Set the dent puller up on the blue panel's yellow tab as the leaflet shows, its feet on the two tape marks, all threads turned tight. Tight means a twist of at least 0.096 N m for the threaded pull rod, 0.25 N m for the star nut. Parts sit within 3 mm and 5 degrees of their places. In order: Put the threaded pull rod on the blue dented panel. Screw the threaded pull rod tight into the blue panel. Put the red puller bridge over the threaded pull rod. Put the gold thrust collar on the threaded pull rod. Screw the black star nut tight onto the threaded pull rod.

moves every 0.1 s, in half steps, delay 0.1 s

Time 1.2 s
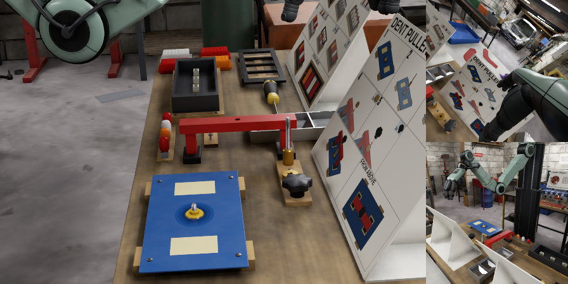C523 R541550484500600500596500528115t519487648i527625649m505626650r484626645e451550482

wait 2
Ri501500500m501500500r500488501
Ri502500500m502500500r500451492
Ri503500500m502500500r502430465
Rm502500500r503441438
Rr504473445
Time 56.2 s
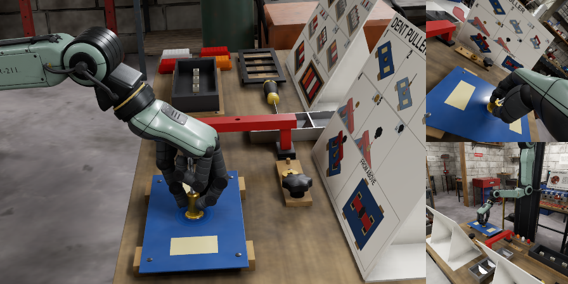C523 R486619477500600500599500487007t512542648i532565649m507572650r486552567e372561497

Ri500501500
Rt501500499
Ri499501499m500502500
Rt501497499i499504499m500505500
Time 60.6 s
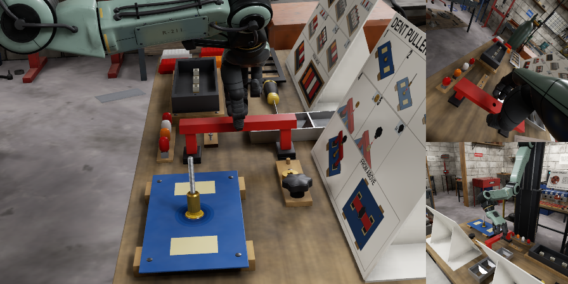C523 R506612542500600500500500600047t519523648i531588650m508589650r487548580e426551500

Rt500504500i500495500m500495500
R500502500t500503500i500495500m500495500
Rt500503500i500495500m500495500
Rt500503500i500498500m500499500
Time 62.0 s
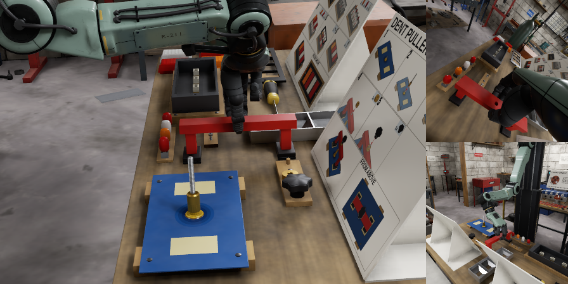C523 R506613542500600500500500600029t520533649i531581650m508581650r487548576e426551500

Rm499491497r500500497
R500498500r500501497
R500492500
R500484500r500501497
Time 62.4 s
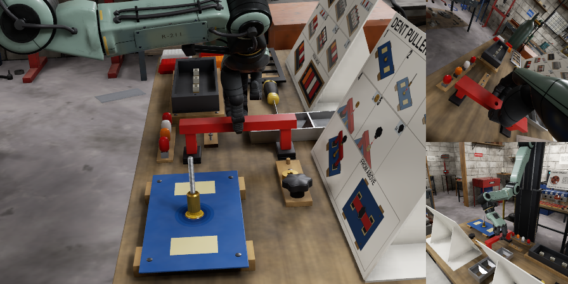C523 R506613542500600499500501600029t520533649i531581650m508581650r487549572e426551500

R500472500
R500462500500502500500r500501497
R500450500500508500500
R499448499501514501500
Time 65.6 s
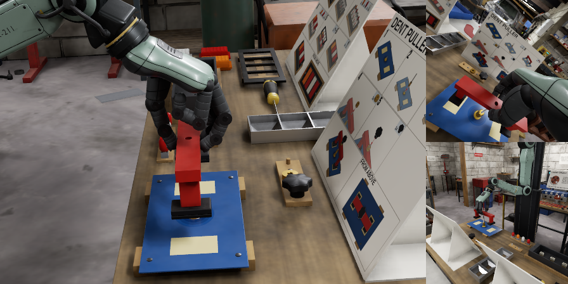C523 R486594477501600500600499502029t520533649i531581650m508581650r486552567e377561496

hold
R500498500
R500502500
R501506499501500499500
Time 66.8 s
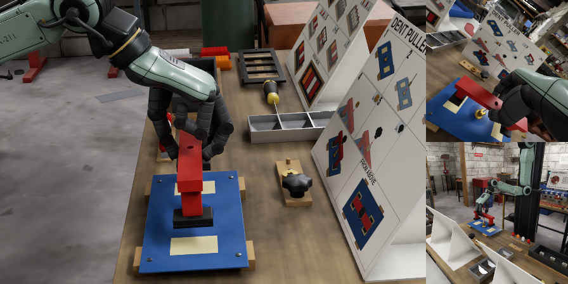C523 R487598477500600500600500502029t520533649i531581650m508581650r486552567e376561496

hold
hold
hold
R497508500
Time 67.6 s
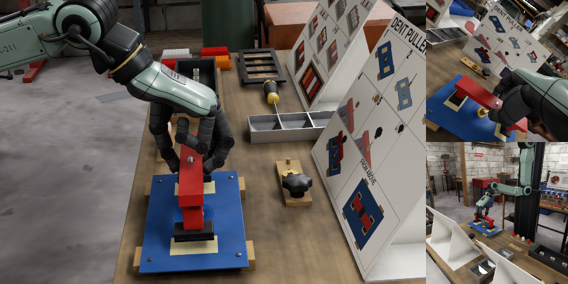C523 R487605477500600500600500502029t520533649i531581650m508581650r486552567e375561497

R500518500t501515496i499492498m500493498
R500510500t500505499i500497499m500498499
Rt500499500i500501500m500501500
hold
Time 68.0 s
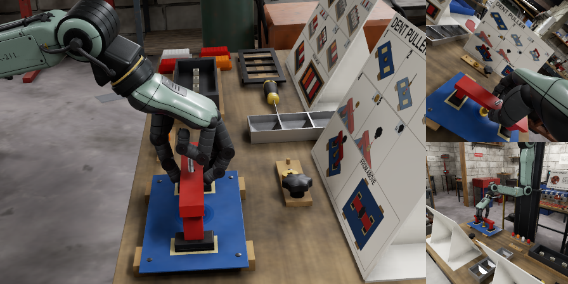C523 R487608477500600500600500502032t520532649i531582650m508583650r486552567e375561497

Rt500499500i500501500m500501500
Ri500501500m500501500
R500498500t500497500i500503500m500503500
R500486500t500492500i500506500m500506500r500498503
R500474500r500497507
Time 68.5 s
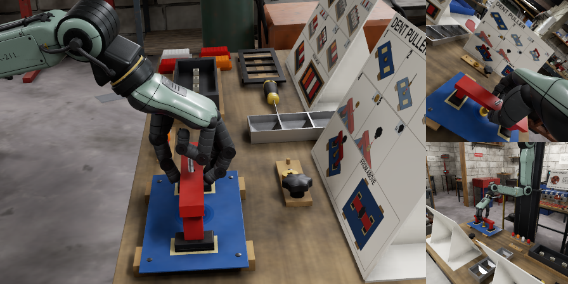C523 R486607477500600500600500502036t519530649i531584650m508585650r486552567e375561497

R500460500t500495500m500503500r500497508
R500454500i499501500r500498507
R500460500r500500505
R500472500r500500504
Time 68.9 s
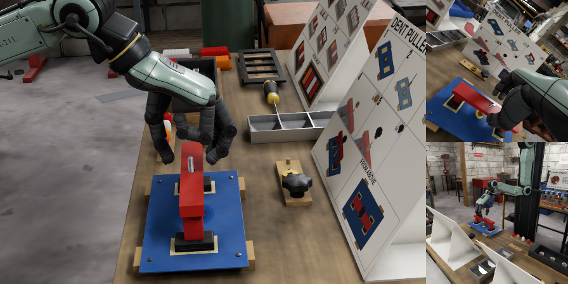C523 R487599477501600500600499502047t519523649i531589650m508589650r487548577e376561496

R500486500
hold
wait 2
Rt500496500i499505501m500495498
Rt500486502i497517502m498480485
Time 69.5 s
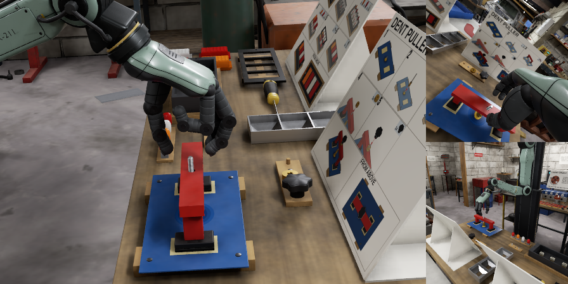C523 R486596477500600500600500502047t519523649i530589650m508589650r487548580e377561496

Rt500473501i494524501m499465461
Rt500471499i493527498m500472451
Rt500478497i493518497m502486459
Ri495511497m501497483
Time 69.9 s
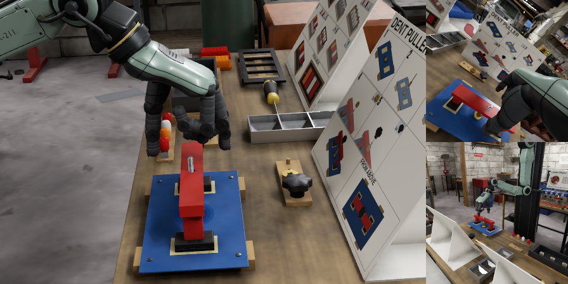C523 R486596477500600500600500502073t519494649i524618651m507553604r487548580e377561496

Rm500499493
Rm500500496
Rt500506501i499498500
R506498506500496500500t500510501i499495501
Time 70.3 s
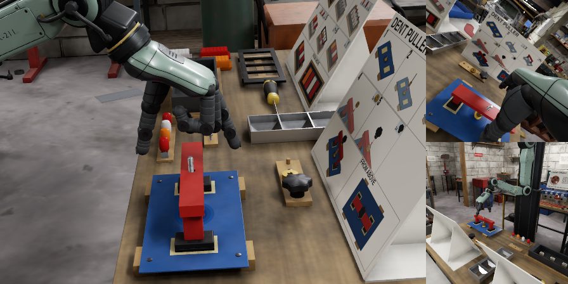C523 R486596477500600500600500502083t519487647i520625648m508552591r487548580e377561496

R514498511500492500500t500512501i500492501
R526500519500490500500t500511500i500491501
R535500527500488500500t500511500i500490500
R545500537500486500500t500511500i500490500
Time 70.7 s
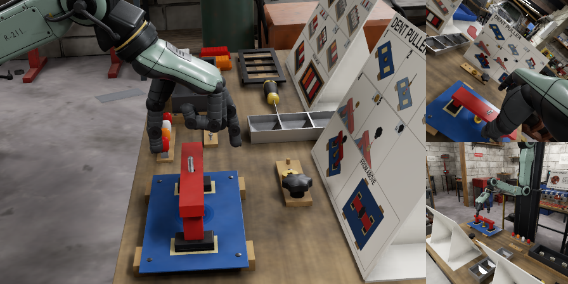C523 R491596480500600500600500508063t520502649i519614650m508552590r487548580e382561494

R552500541500486500500t500509497i500490500
R555500544500486500500t500510490i500490496
R556498545501486499500t502511483i501489490
R558500544501486499500i502490485
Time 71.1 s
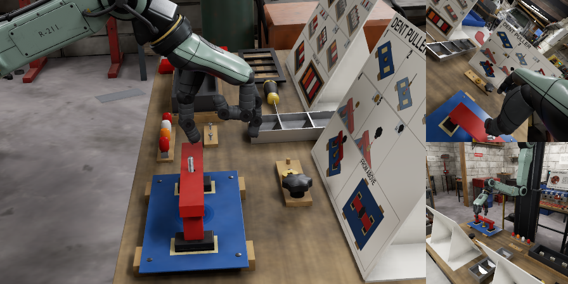C523 R501596488500600499598500518044t520514645i519602649m508552590r487548580e390561493

R556502542501484499500t502504491i501496492
R555506544501484499500t500501496i501497492
R555512544501484499500i501498495
R551522540501486499500
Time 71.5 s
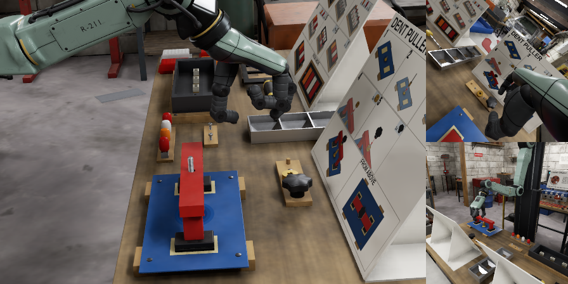C523 R515597499500600500595500531031t522522630i521591634m508552590r487548580e406558492

R546530536501486499500
R538536530501486499500
R530542523500486497500
R523548516500486497500
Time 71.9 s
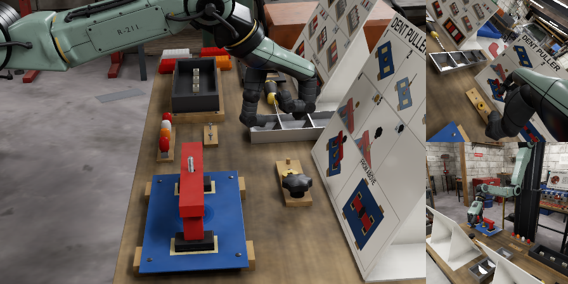C523 R525604507500600500591500541030t521522629i522590631m508552590r487548580e415556493

R516554512501486499500
R509550508501488499500
R504542501500488500500
R501530499500488500500
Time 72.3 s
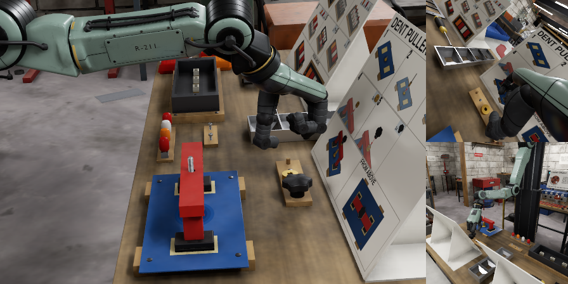C523 R528615509500600500586500551030t521522629i522590631m508552590r487548580e420554493

R499520499500490497500
R499510499
hold
hold
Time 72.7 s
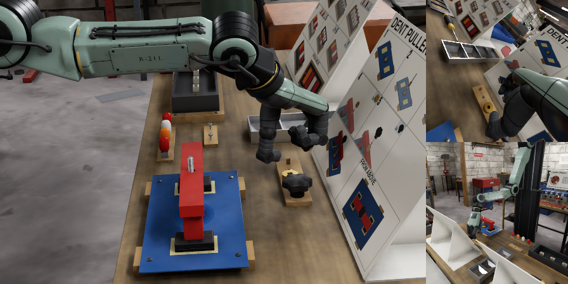C523 R528619509501600500583500556030t521522629i522590631m508552590r487548580e420554492

R499510501t501502499i500498499
R499520501t501505499i500495499
R499530501501500501500
R497534500t500503500i500496500
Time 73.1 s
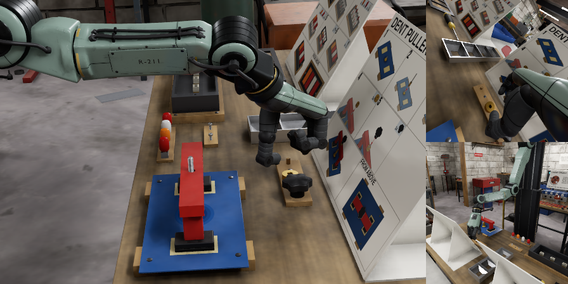C523 R528622509500600500583500556026t522525628i522587630m508552590r487548580e421553492

R500532500500500500500t500500501i500499500
R500528500t500502500i500497499m500500498r500500498
R500522500t500501500i500497500m500501500r500500501
R500514500t500504500i500495500m500500501r500500501
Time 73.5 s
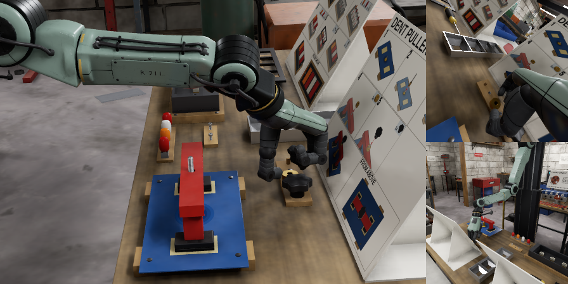C523 R528629509500600500583500556022t522527629i523584630m508552589r487548579e422553492

R500506500t500504500i500496501m500500501r500500501
Rt500504500i500495500
Rt500503500i501495500
Rt500503500i501495500
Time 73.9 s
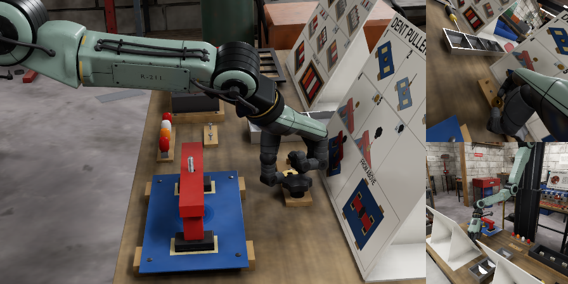C523 R528630509500600500583500556015t522532629i523578630m508553590r487548580e422553492

Rt500503500i501495500
Rt500499499i500499499
Rt500501498i500498498m500500498r500500498
Rt501504498i501496498m500500496r500500496
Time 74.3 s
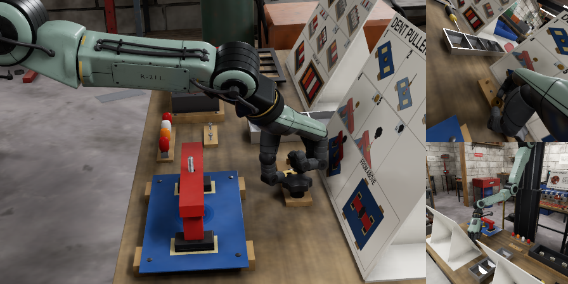C523 R528631509500600500583500556013t522532628i524576630m508553589r487548579e422553492

R500498500
R500488500t501505499i501495499m500500496r500500496
R500474500t500505499i501493498m500500496r500500497
R500456500m500500496r500500497
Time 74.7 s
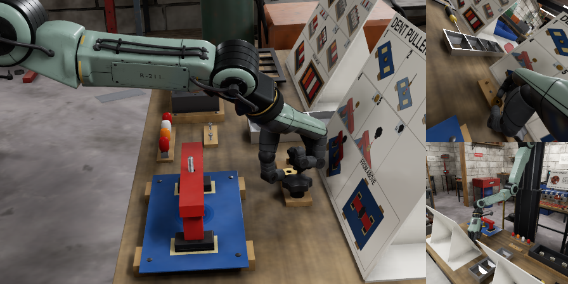C523 R528628509500600500583500556011t523534629i524576631m508553584r487548574e421553492

R500440500m500500496r500501497
R497424497m500500496r500501497
R493414493
R486420486m500500497r500501497
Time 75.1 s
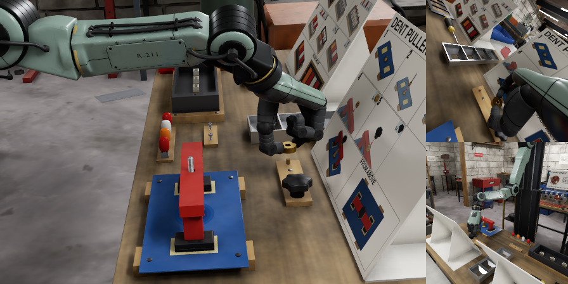C523 R527614509501600500583499556011t523534629i524575631m508553579r487549571e419554492

R478432482
R470448477m500501498r500501498
R461462468r500501498
R451478459
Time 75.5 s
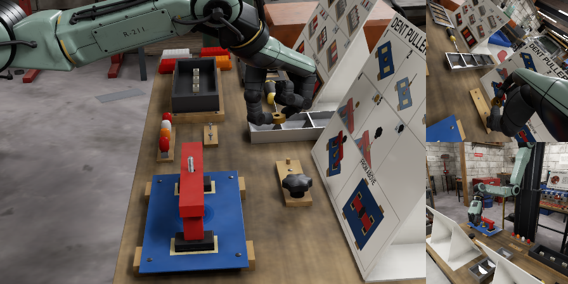C523 R520599503501600500583499556011t523534629i524575631m508554576r486551568e413556491

R442492453
R434498445
R425500437
R421502436
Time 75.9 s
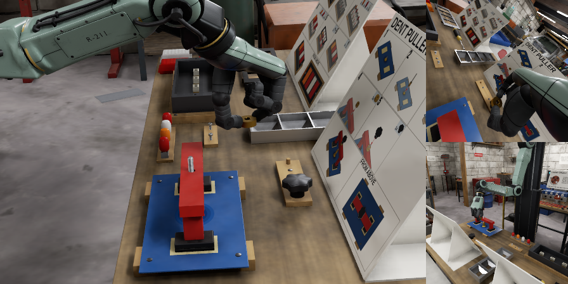C523 R508598493501600501583499556011t523534629i524576631m508554576r486551567e405558490

R423502438
R432502444
R442504453
R460508467
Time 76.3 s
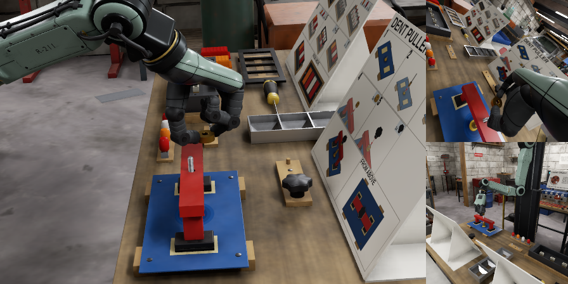C523 R490598479501600501583499556011t523534629i524576631m508554576r486551567e391561491

R477510481
R490508490
hold
R500500500499500501500
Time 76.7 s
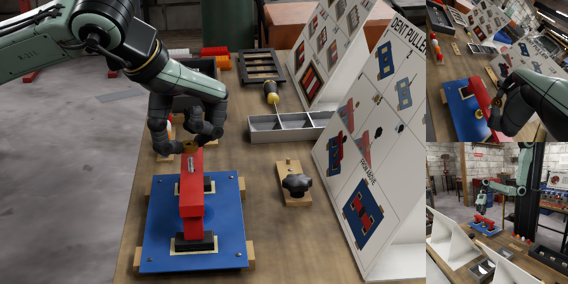C523 R487600476500600501583500556011t523534629i524575631m508554576r486551567e389561491

hold
hold
R501504499
R503510500
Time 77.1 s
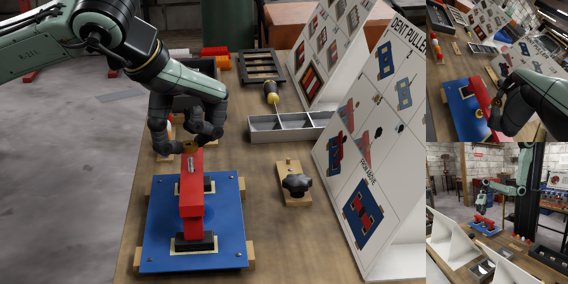C523 R487600476500600500583500556011t523534629i524576631m508554576r486551567e389561491

R501512501
R500514500
R499516499
R500516500
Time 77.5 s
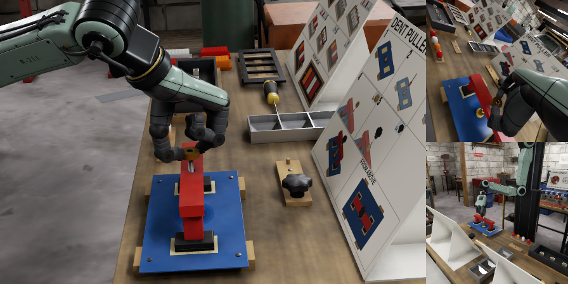C523 R487603476500600500583500556011t523534629i524576631m508554576r486551567e389561491

R500516500
R499516501
R500514500
R500512500t500504498i501495498
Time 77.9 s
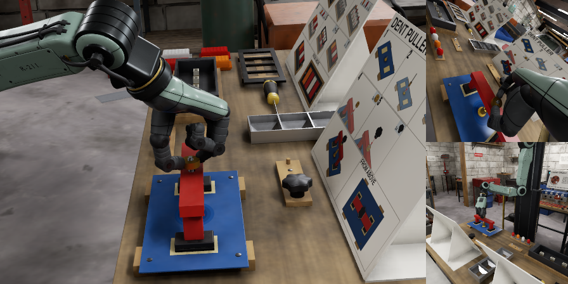C523 R487606476500600500583500556011t523534629i524576631m508554576r486551567e388561491

R500508500t500501499i500498499
R500504500t500499500i500501500
R500502500
Rt500499500
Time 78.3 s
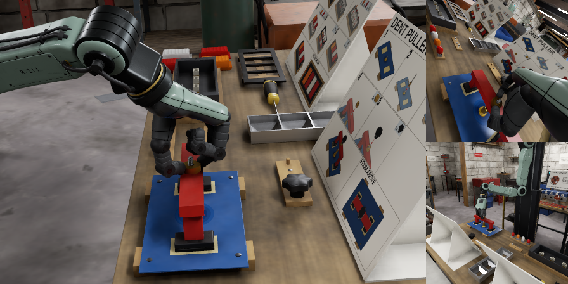C523 R488608476500600500583500556013t523533629i524577631m508554576r486551567e388561491

R499498501t500499500i500501500
R499496501t500496500i500503500
R500488500t500493501i499508499m500499504r500499504
R500478500t500496499i499506499m500499508r500497507
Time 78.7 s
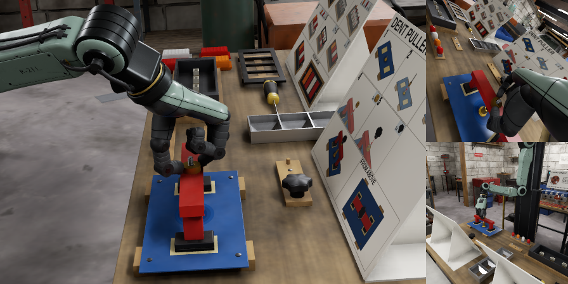C523 R487607476500600500583500556019t523529629i524581631m508553577r487551568e388561491

R500464500t500500499m500498509r500498509
R500458500t499502499i499500500m500500507r500499507
R500464500m500500505r500500505
R500474500r500500503
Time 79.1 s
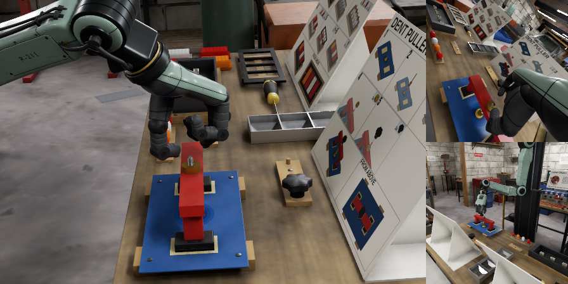C523 R487600476500600500583500556020t522529629i523584630m508552586r487549577e389561491

Rm500500502
R500498500r500500501
hold
Rm500500501
hold
Rt500497504i500504506m500500505
Rt500487515i501517517m499502524
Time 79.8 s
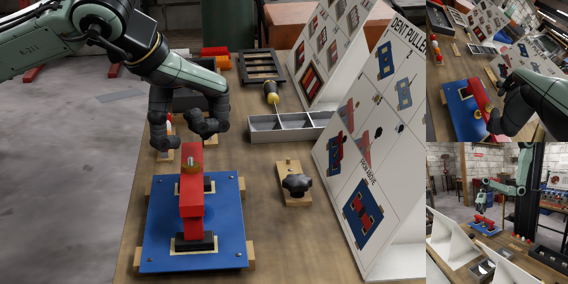C523 R487597476500600500583500556020t522529629i522584631m508552590r487548580e390561491

Rt501473520i505531519m498526549
Rt502468514i505530511m500565552
Rt499472504i507521502m501562533
Rt497484499m502544510
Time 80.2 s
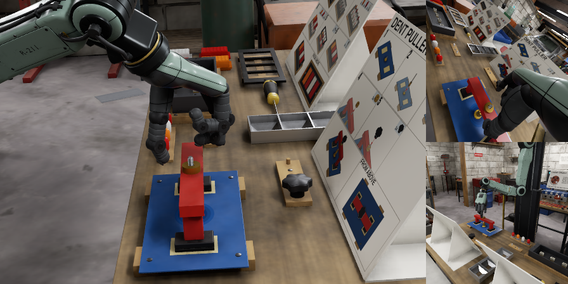C523 R487597476500600500583500556089t523499649i527618650m506594647r487548580e390561491

Ri503505499m501520500
hold
Rt499499500
R503500500t499501501i500498501m500498500
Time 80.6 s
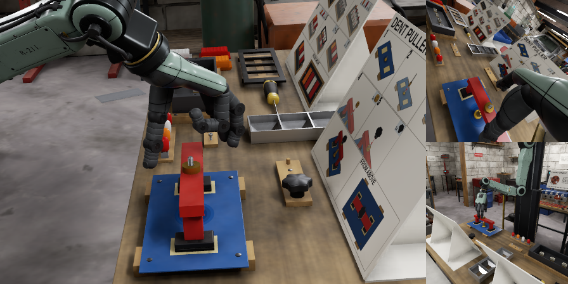C523 R487597476500600500583500556115t520487648i531626649m508625650r487548580e390561491

R514500505500506500500t500505501i500494501m500494500
R527500512500514500500t500508501i500491501m500491500
R547500523500520500500t500510501i500491500m500490500
R566500529499522499500t500510500i500491500m500489500
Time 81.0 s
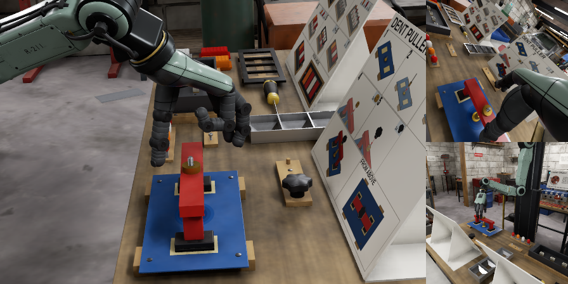C523 R491597477500600500586500551108t520492649i530619650m508620650r487548580e391561491

R579500536499522499500t500510500i500490500m500489500
R586502540500522500500t500510500i500490500m500489500
R587506539501522499500t500505500i500491500m500495500
R586514537500524497500t500504500i500497500m500495500
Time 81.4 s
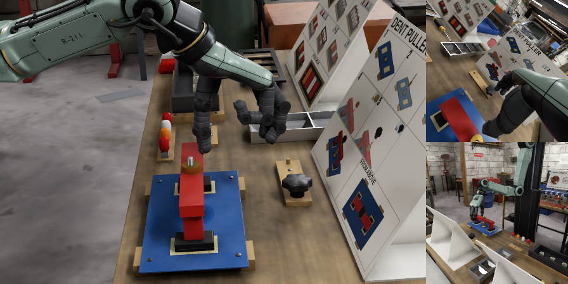C523 R510598486498600500594502534079t520506649i530605650m508604650r487548580e404559490

R577524535500524497500t500503500i500498500
R564534531500524497500t499499500i500501500m501500500
R546546521498522496500t500503500i500498500m500498500r500500499
R530550512498522496500t500501500i500499500m500499500r500500501
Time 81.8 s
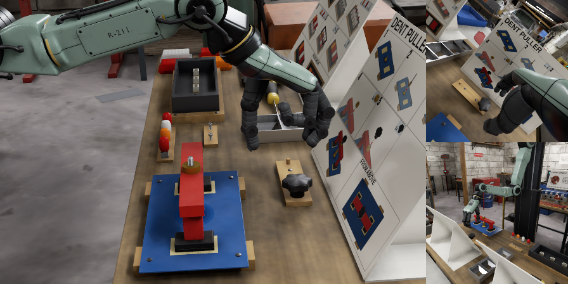C523 R526605493498600500599502516075t520508649i530602650m508602650r487548580e413556492

R514544505500520497500t500501500i500500499m500499500r500500501
R504532501500516497500t500505500i500498500m500498500r500500499
R500516500500510497500t500501500i501500500m500499500r500500499
R499504501m500501500r500499500
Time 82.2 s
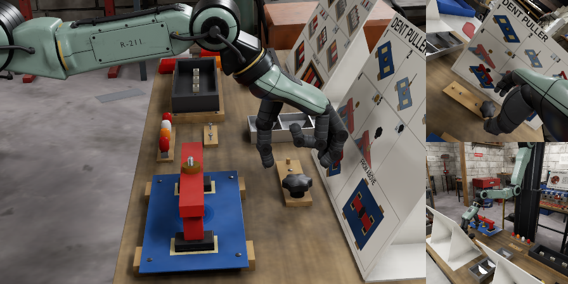C523 R529613495499600500600501503070t520512649i530601650m508600650r487548579e413556493

Ri500501500r500500501
Rm500501500
R501500499t500501500i500498500m500498500
R501506499t500504500i500495500m500495500
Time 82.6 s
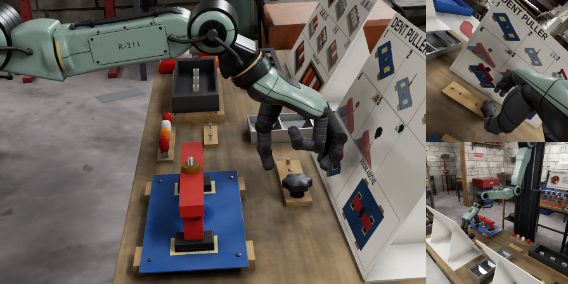C523 R529613495500600500600500502071t520511649i531601650m508601650r487548580e412556493

R501514499m500495500
R500522500t500504500i500496500m500496500
R500526500t499500500i500499500m500499500
R500524500t500504500i500497500m500498500r500500499
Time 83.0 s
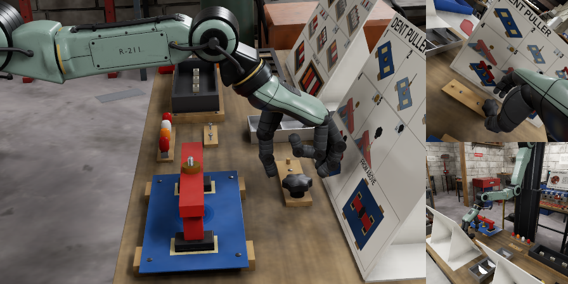C523 R529617495500600500600500502062t520515649i531596650m508596650r487548580e413556493

R500522500t500500499i500499500r500500499
R500516500t500504500i500495500m500495500r501500500
R499512499t500504500i500495500m500495500r500500501
Rt500505500i500495500m500495500
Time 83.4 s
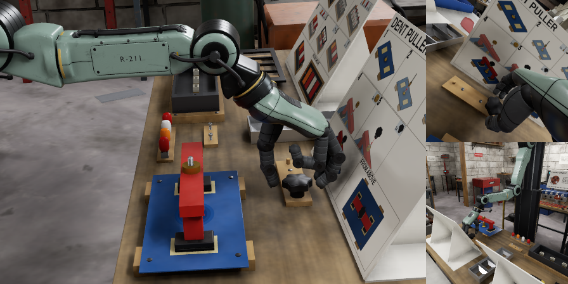C523 R529622494500600500600500502054t520519649i531591650m508591650r487548580e413556493

Rt500504500i500495500m500495500
Rt500504500i500494500m500495500
Rt500504500i500495500m500495500
Rt500504500i500494500m500495500
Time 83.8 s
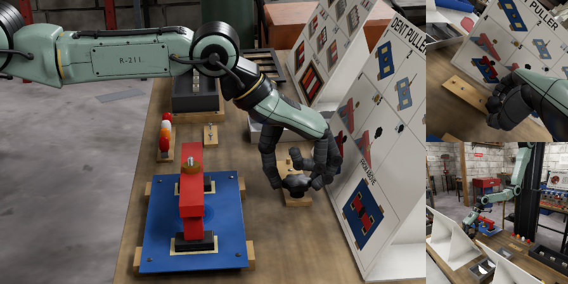C523 R529622494500600500600500502044t520522649i531586650m508586650r487548580e413556493

Rt500501500i500499500m500499500
Rt500506499i499497499m500498499r500500498
Rt501512498i499495498m500496498r500500496
R500498500t501514498i499494499m500495498
R501488501t501513498m500495498r500500496
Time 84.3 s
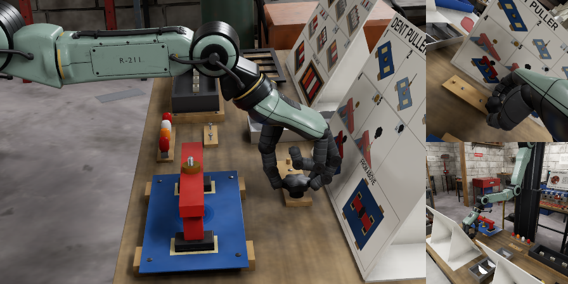C523 R529622494500600500600500502042t520523649i531585650m508584650r487549577e413556493

R501472501t501514498i499492499m500494499r500500497
R500452500500496500500m500493498r500500497
R497436500499492501500r500501497
R491420497500488503500
